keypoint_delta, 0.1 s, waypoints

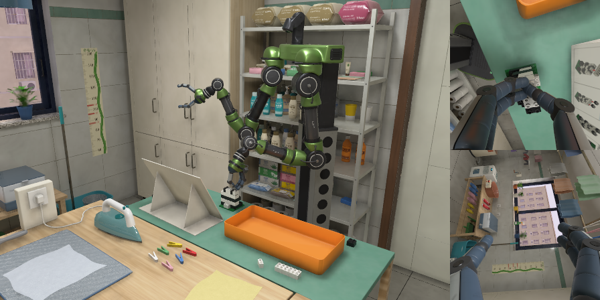R -268 325 2189, -100 0 0, 0 -100 0, 106, tips 0 -63 146, 12 61 147, -12 61 147. L 56 718 1717, 0 100 0, -86 0 -51, 0, tips 0 5 143, 12 -3 142, -12 -3 141. Base. Camera 840, 0 29 96, 100 0 0

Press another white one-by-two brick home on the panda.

R500499500501497499500506500t500500500i500500500m500500500 L500505500501500499501500499t500496498i500505497m500505498 B500500500
